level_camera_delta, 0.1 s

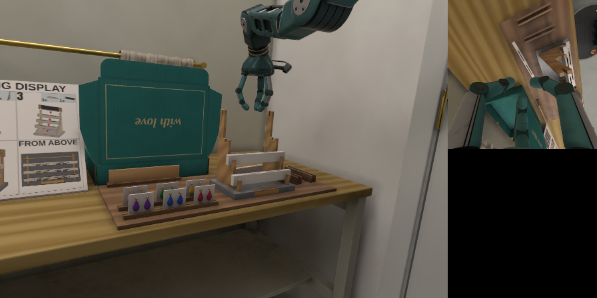R 96 31 895, -1 100 1, -37 0 -93, 32, tips 0 -24 153, 21 12 152, -21 12 153. Base. Camera 254, 1 19 98, 100 -6 0

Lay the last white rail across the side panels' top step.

R500525500500500500501t500500500i500501500m500500500 B500500500
